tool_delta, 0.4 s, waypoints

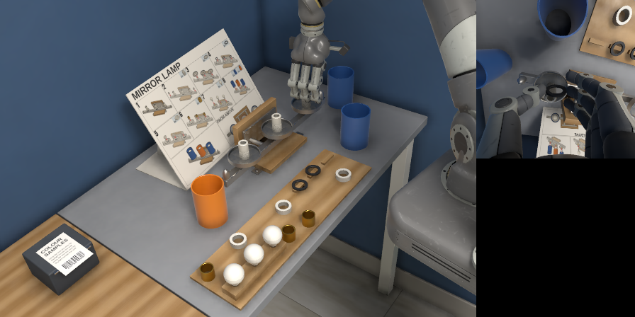R 137 804 1304, -2 100 -3, -48 -4 -88, 38, tips 0 -30 176, 30 27 178, 0 31 178, -30 28 178. Base. Camera 948, -6 62 78, 100 9 0

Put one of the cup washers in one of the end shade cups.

R513520488500499526486t500503499i500500500m500496499r500501500 B500500500
